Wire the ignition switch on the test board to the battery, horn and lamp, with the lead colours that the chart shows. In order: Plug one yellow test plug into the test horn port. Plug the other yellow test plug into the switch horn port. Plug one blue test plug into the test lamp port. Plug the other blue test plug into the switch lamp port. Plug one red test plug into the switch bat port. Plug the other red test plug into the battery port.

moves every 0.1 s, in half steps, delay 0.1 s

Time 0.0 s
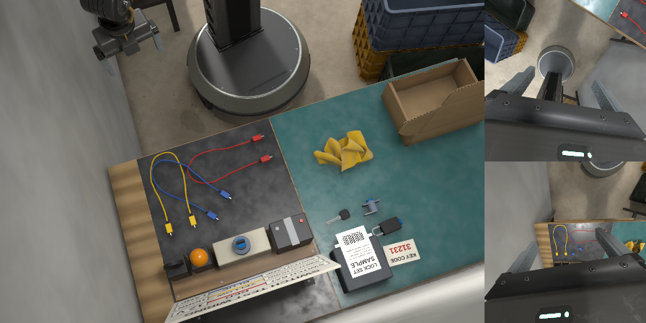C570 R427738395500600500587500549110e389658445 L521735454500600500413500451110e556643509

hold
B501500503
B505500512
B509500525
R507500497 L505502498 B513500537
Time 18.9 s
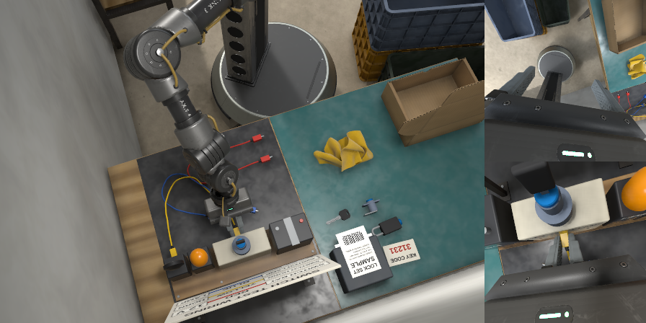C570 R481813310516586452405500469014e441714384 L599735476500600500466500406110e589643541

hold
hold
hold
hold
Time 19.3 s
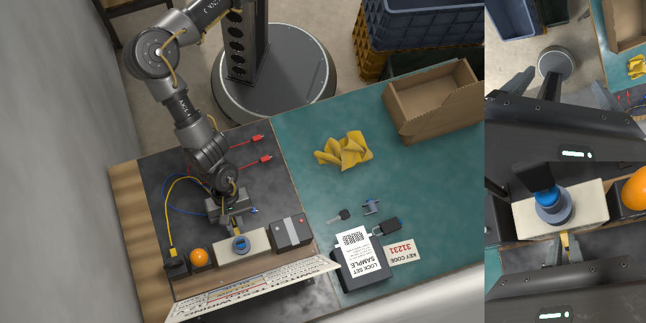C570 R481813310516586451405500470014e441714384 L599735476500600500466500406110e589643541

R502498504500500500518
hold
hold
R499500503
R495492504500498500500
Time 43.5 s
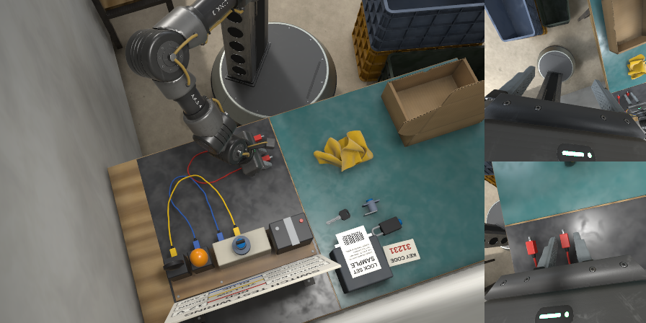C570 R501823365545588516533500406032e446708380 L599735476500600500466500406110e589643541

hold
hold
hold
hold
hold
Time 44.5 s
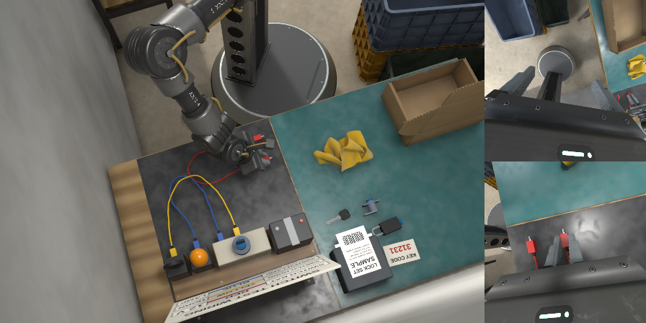C570 R500819362545588514529500404014e445706382 L599735476500600500466500406110e589643541

R495478469499532498500e474496525
R493480466499536498500e474502525
R492484467499538498500e476502524
R491486465499540498500e478502523
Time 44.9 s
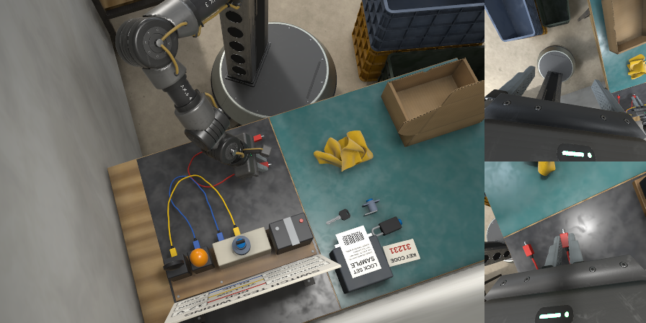C570 R499815356548588503506500400014e440705387 L599735476500600500466500406110e589643541

R493488466499540498500e480506520
R493488464500540500500e483506516
R491490465500538500500
R491492465499538498500
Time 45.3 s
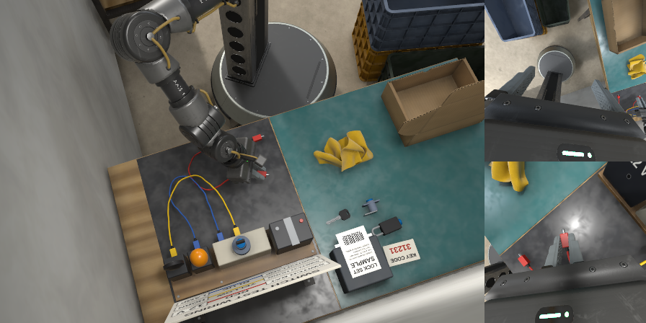C570 R497813348548587490478500402014e436707390 L599735476500600500466500406110e589643541

R492494467499538498500
R492494467499538498500
R491494465497540499500
R491496465497540499500
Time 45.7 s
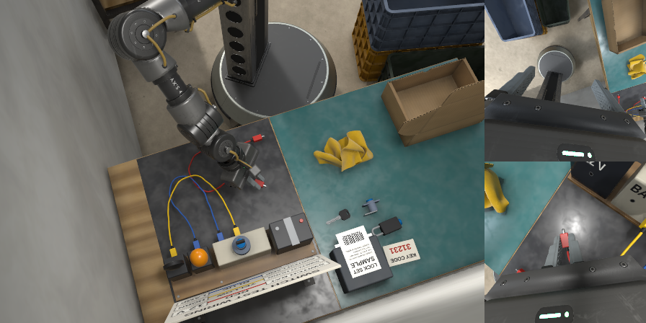C570 R495812341544586476453500412014e435708392 L599735476500600500466500406110e589643541

R490498467500538500500
R490498467500538500500
R489498465497538499500e501510497
R490498467497538499500e499514498
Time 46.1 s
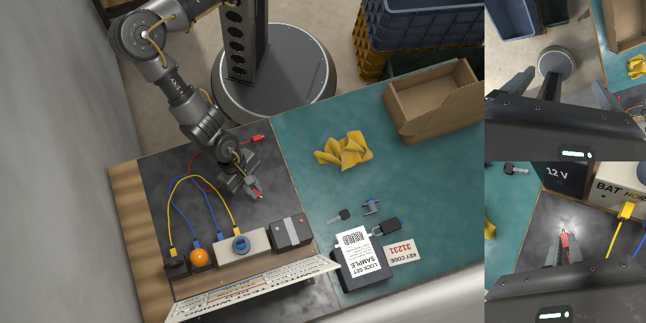C570 R493812334537586465431500428014e435709392 L599735476500600500466500406110e589643541

R490498467498540501500e502512495
R489498465500540500500
R489500465500538500500
R490502467497538499500
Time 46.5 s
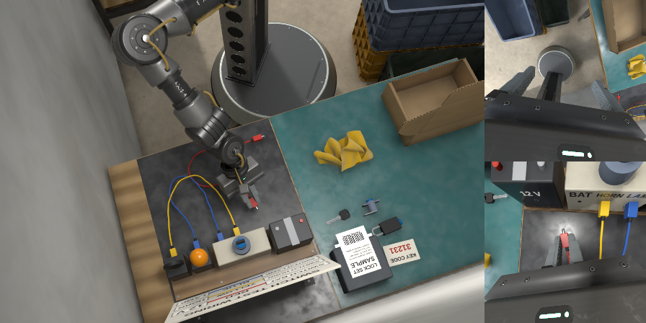C570 R491812327527586456414500449014e436712390 L599735476500600500466500406110e589643541

R491502471498534501500
R493502475498528501500
R495502478500518500500
R497502484500512500500
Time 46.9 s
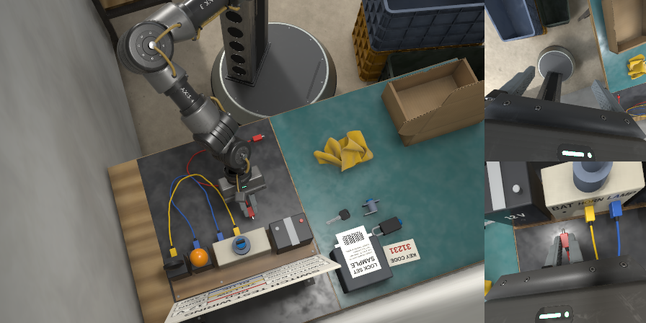C570 R490812322517585451406500467014e439713386 L599735476500600500466500406110e589643541

R499502487
R499502494
R501502497
R500500500
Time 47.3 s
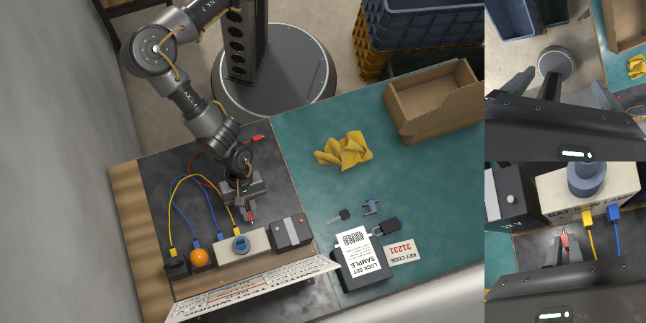C570 R489813320516585450405500469014e440713385 L599735476500600500466500406110e589643541

hold
hold
R502498490505500502500
R507498482511500504500
R508500479510500502500
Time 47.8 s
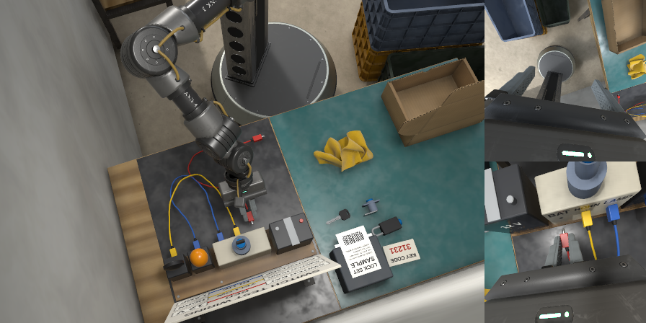C570 R490813319515586452405500469014e442713383 L599735476500600500466500406110e589643541

R507500482
R505500482
R504498485
R504498485
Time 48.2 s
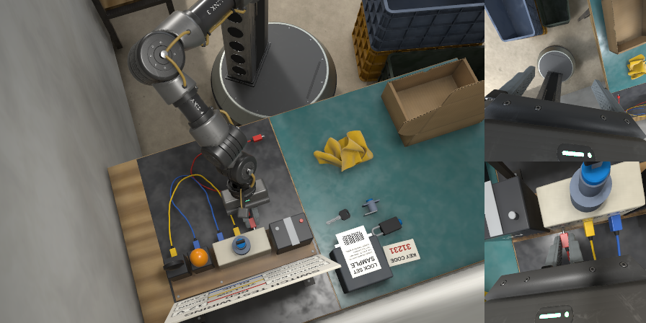C570 R491813315515588455405500469014e445714381 L599735476500600500466500406110e589643541

R509502481
R509500481
R508500479
hold
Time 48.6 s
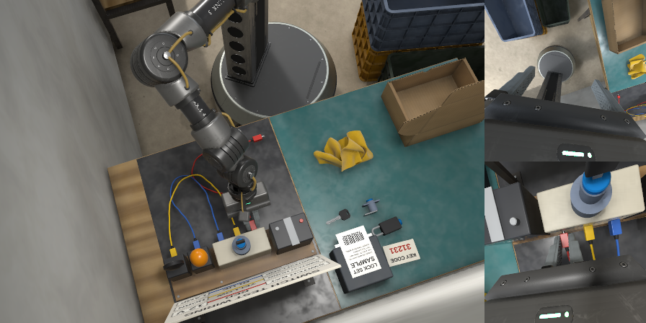C570 R491813314514589456405500469014e446714379 L598735477500600500466500406110e589643541

hold
R503500497
R501500502e492506506
R500500504
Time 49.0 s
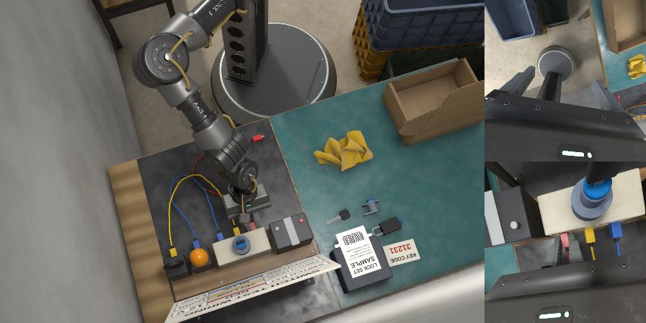C570 R492813313514588455405500470014e446714380 L599735477500600500466500406110e589643541

hold
hold
R502500504500500500518
hold
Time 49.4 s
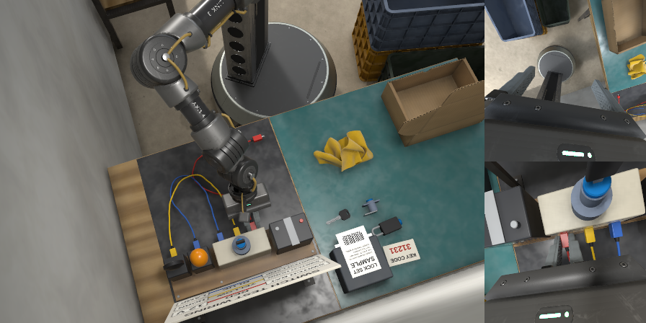C570 R492813313515588454405500470014e445715380 L599735476500600500466500406110e589643541

R502500504
hold
R499498503
R498486510500498500500
